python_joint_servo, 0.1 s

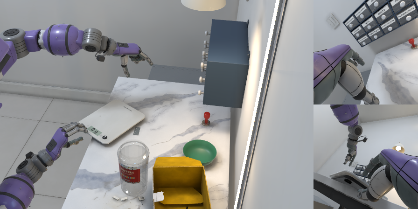R joints 57 -9 -86 81 -103 -43 114, 365 340 11, 66 71 -26, 17 19 97, 35, tips 15 22 124, 21 72 125, 4 73 125, -12 72 122. L joints 134 97 -92 96 59 -42 37, 534 600 149, 35 16 -93, -84 -39 -38, 59, tips 15 3 125, 15 -98 125, 6 -44 75, -10 -40 66. Torso joints 251. Camera 806 -717 1000, -12 79 -61, 99 16 1
right.servo_j([0.990, -0.157, -1.502, 1.408, -1.796, -0.758, 1.985])
right.gripper.move(0.035)
right.move_thumb(0.015, 0.022, 0.124)
right.move_index(0.021, 0.072, 0.125)
right.move_middle(0.004, 0.073, 0.125)
right.move_ring(-0.012, 0.072, 0.122)
left.servo_j([2.341, 1.697, -1.613, 1.675, 1.022, -0.733, 0.643])
left.gripper.move(0.059)
left.move_thumb(0.015, 0.003, 0.125)
left.move_index(0.015, -0.098, 0.125)
left.move_middle(0.006, -0.044, 0.075)
left.move_ring(-0.010, -0.040, 0.066)
torso.move(0.251)

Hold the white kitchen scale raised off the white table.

right.servo_j([1.006, -0.230, -1.491, 1.301, -1.797, -0.794, 1.998])
right.gripper.move(0.033)
right.move_thumb(0.015, 0.025, 0.124)
right.move_index(0.021, 0.071, 0.125)
right.move_middle(0.004, 0.072, 0.125)
right.move_ring(-0.012, 0.071, 0.122)
left.servo_j([2.340, 1.697, -1.614, 1.675, 1.021, -0.732, 0.644])
left.gripper.move(0.045)
left.move_thumb(0.015, -0.007, 0.120)
left.move_index(0.015, -0.086, 0.119)
left.move_middle(0.006, -0.044, 0.074)
